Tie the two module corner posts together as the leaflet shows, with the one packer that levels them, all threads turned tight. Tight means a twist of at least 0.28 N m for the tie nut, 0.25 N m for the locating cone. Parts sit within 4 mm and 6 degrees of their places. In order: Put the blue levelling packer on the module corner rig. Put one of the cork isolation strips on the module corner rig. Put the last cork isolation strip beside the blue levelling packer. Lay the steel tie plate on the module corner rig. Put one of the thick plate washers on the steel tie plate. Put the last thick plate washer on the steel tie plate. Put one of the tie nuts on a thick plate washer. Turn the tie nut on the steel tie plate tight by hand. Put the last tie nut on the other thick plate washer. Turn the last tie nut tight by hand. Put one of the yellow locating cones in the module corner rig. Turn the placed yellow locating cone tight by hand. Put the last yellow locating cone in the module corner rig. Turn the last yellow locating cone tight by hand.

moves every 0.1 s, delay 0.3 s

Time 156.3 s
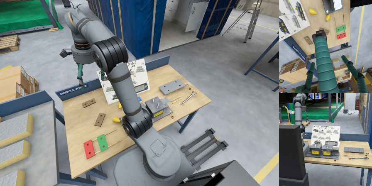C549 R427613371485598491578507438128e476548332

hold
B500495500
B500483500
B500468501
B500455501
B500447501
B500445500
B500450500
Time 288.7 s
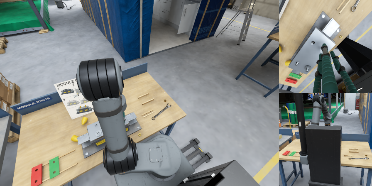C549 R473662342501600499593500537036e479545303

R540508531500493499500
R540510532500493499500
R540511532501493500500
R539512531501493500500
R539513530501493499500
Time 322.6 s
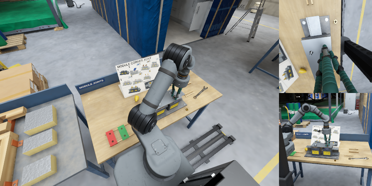C549 R567670390501600499593499464028e535563352

R500500500499446500500e501499501
R500500500499446500500
R500500500499446501500
R500500500500446501500
R500500500500446500500
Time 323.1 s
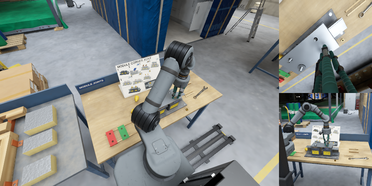C549 R567670390501600499579500562028e537561353

R500500500500446500500
R500500500499449500500
R500500500499468500500
R500500500500489500500
hold
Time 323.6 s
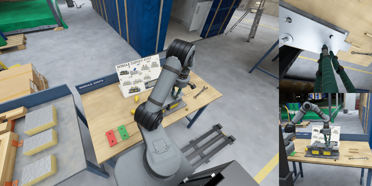C549 R567670390500600499478501597028e539559353

hold
R500500500500523500482
R500500500500546500500
R500500500501555500500
R499500500501555500500e494506498
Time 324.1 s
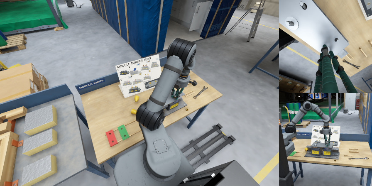C549 R567670390500600499460501592028e539559353

R501500500500554500500
R501500501500555500500
R501500501501555499500
R501500501501554499500
R501500501501554500500
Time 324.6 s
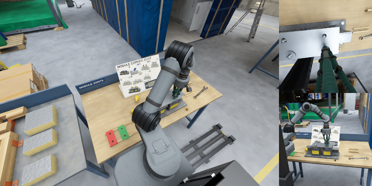C549 R567670390500600499561501579018e537561353

R501500501501555500500
R501500501501554499500
R501500501501554499500
R502500501501555499500
R502500500501554500500
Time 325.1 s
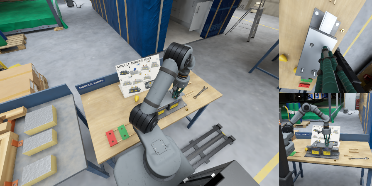C549 R567671390500600499600500497018e536563352

R502500500501554499500
R501500501501555499500
R501500501501555499500
R501500501501554499500e496507498
R502500501501554499500
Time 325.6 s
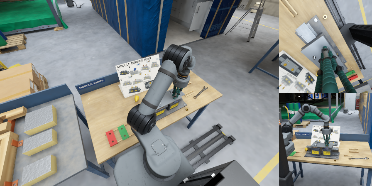C549 R567671390500600499540499408018e535565352

R501500501501555499500
R501500501500554499500
R501500501500554499500
R501500501501555499500
R501500501501555499500
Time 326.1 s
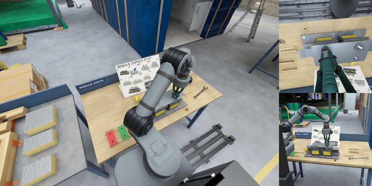C549 R567671390499600499449499414018e534567351

R501500501500554499500
R501500501500554499500
R501500501500554499500
R502500501501550499500
R502500501501531499500
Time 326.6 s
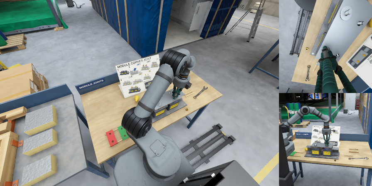C549 R567671390499600499401499511018e533569351

R501500501500511499500
hold
hold
R500500500500500500500
hold
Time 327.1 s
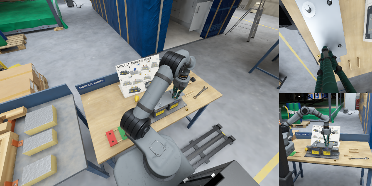C549 R567671390500600499423500564018e533570350

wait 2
R501500501500476500510
R501500501500453500500
R501500500500446500500
R500500500500446500500
R500500499499446500500
